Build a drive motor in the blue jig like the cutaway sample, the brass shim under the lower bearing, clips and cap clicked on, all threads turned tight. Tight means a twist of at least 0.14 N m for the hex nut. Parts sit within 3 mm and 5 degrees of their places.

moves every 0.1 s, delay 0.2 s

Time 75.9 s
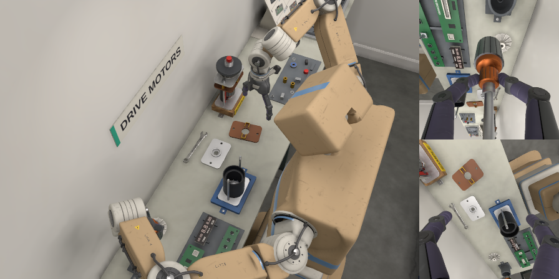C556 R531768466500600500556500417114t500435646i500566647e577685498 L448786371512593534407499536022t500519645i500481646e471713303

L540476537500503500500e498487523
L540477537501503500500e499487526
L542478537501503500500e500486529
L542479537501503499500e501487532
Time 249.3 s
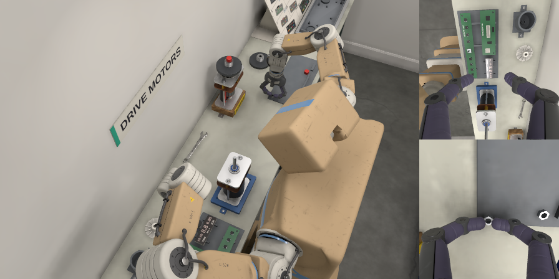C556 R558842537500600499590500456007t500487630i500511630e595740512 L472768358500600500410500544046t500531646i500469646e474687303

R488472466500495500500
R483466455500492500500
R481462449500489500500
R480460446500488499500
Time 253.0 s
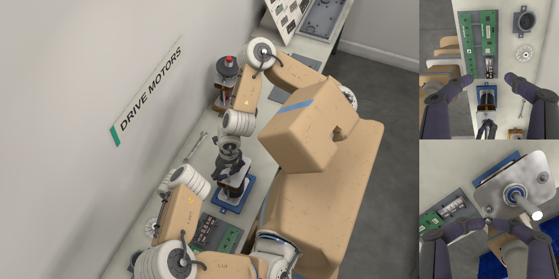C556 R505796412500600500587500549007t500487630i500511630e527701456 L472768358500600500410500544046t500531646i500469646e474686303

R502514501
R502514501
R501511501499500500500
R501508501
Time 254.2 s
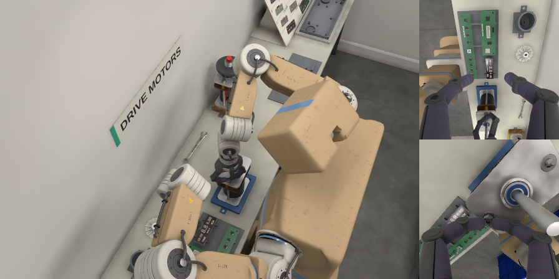C556 R505803412500600499599500511007t500487630i500511630e524708457 L472768358500600500410500544046t500531646i500469646e474686303

R501500500500542500500
R502500500500527500500
hold
hold
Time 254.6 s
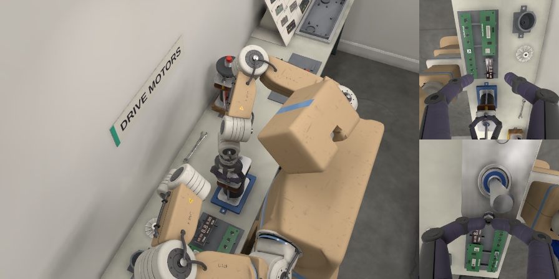C556 R505803412500600500591500458007t500487630i500511630e523710457 L472768358500600500410500544046t500531646i500469646e474686303

hold
R499501493t500502499i500498499
R497503487t500501500i500499500
R498502488500500500500t500498500i500502500
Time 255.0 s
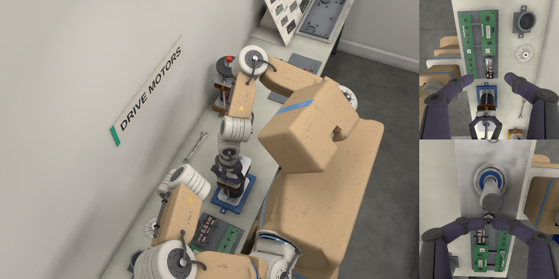C556 R505804410500600500590500457007t500487630i500511630e523710457 L472768358500600500410500544046t500531646i500469646e474686303

Rt500494500i500507500
hold
Ri500506500
hold
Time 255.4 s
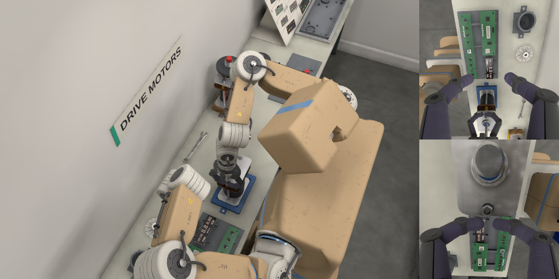C556 R504804408500600500590500457017t500482630i500516630e522711454 L472768358500600500410500544046t500531646i500469646e474686303

Rt500503500i500500501
Rt500506499i500494498
R502499502t500504500i500496500
R507500507t500506498i500491496
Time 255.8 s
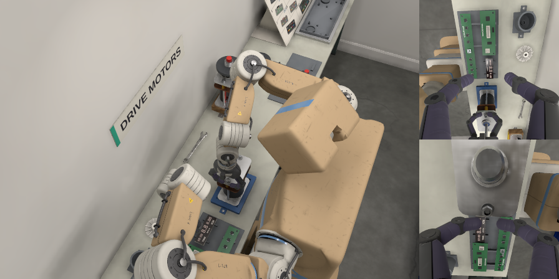C556 R504804408500600500590500457016t500484630i500516630e522711454 L472768358500600500410500544046t500531646i500469646e474686303

R511500513t500498501i500501501
R508499518t500504498i500493497
R504500523t500500501i500503502
R496499510t500501500
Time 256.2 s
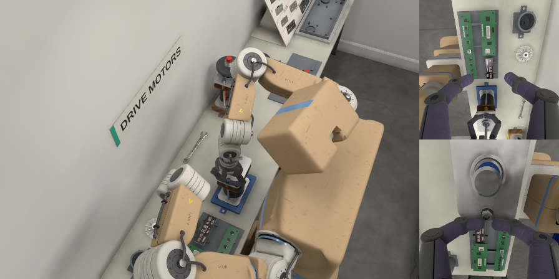C556 R506804413500600500590500457009t500486629i500511629e523711458 L472768358500600500410500544046t500531646i500469646e474686304

R491499494i500503502
R494499482
R499499478
R506499490
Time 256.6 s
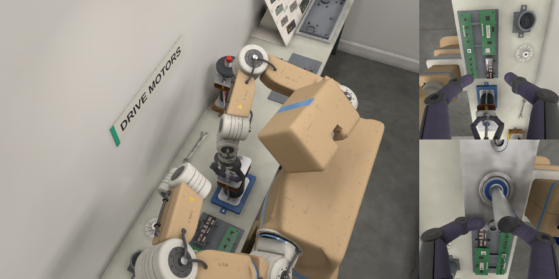C556 R504804412500600500590500457015t500486630i500517632e523712457 L472768358500600500410500544046t500531646i500469646e474686303

R512499507
R509499518
R503499522
R495499509t500502499
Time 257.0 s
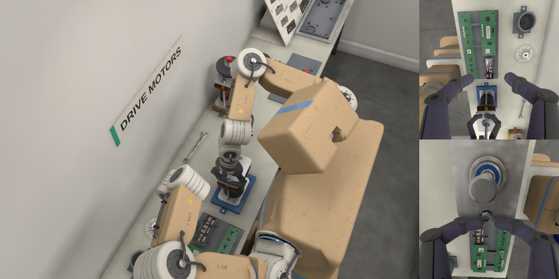C556 R506805414500600500590500457013t500484630i500514631e523712458 L472768358500600500410500544046t500531646i500469646e474686304

R490499494e498497491
R495499482e495499482
R500499479e495501484
R507499491i500496498
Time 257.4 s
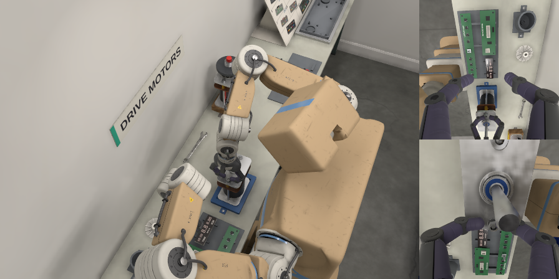C556 R504805412500600500590500457015t500486630i500518632e523711457 L472768358500600500410500544046t500531646i500469646e474686303

R511499507
R508499518
R503500522
R496499509
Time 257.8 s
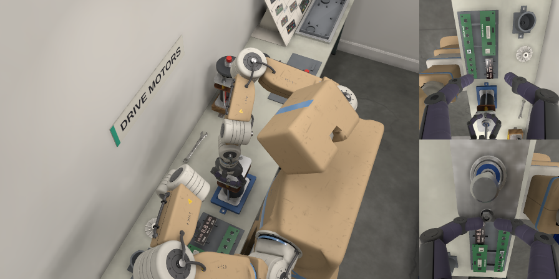C556 R506805412500600500590500457013t500484630i500514630e523711458 L472768358500600500410500544046t500531646i500469646e474686304

R491499493
R494499482
R500499479
R507499492
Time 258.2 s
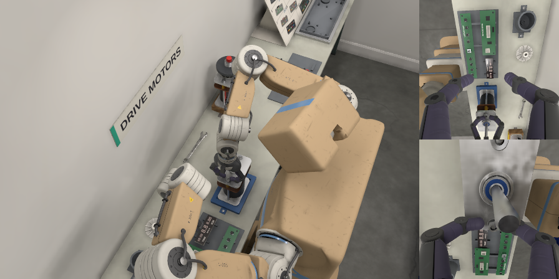C556 R504805412500600500590500457015t500485630i500517632e522712457 L472768358500600500410500544046t500531646i500469646e474686303

R512499506
R508498518
R503499521t500501500
R495499509
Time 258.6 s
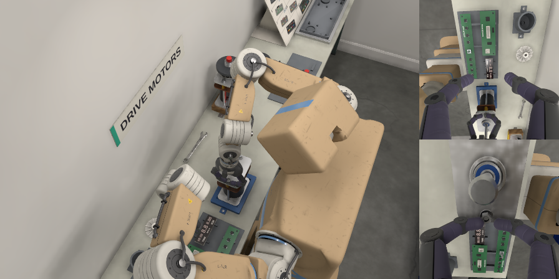C556 R506805412500600500590500457014t500484630i500514630e523711458 L472768358500600500410500544046t500531646i500469646e474686304

R491499494
R494499483
R500499479
R507499491
